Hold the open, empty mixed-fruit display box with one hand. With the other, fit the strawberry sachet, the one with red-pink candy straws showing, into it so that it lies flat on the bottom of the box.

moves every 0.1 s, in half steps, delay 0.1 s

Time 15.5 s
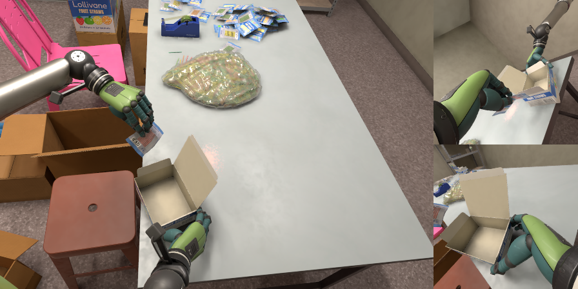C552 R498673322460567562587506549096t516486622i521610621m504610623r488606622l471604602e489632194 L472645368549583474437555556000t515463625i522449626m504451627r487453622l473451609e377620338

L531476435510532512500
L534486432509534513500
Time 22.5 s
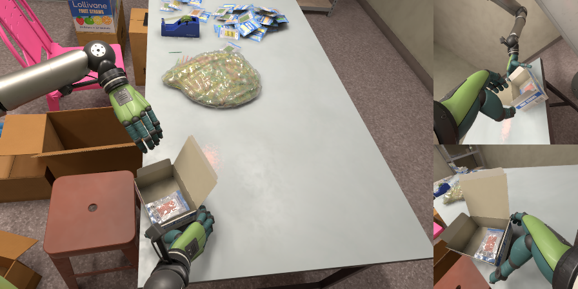C552 R498673322460567562587506549096t515474615i521620616m504620616r488621613l472615594e489632194 L472646362538590479455538581050t515486624i521421625m504420625r488420622l472419610e381616344

R506492488
R513486478
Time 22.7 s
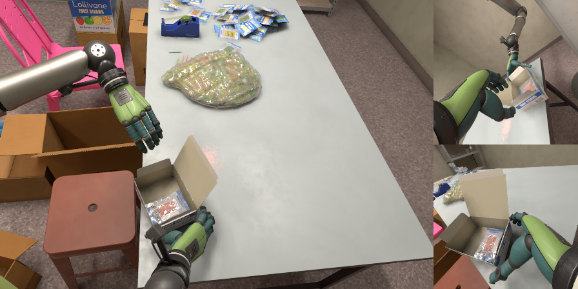C552 R499672321460567562587506549096t515474615i521620616m504620616r488621613l472615594e490631193 L472646362538590479455538581050t515486624i521421625m504420625r488420622l472419610e381616344

R518480469
R523468458
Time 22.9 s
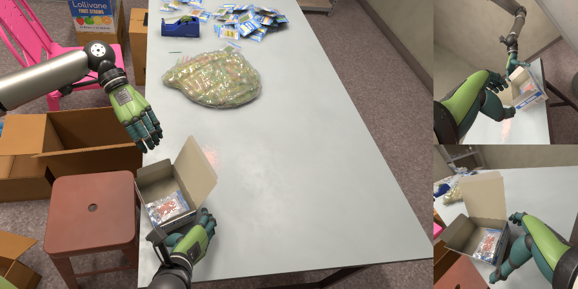C552 R500670318460567562587506549096t515474615i521620616m504620616r488621613l472615594e492629189 L472646362538590479455538581050t515486624i521421625m504420625r488420622l472419610e381616344

R526456453
R525446454
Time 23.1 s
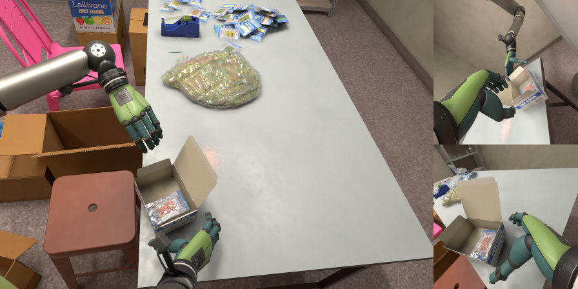C552 R503666313460567562587506549096t515474615i521620616m504620616r488621613l472616594e495626184 L472646362538590479455538581050t515486624i521421625m504420625r488420622l472419610e381616344

R522440462e535466457
R516448468e531470466
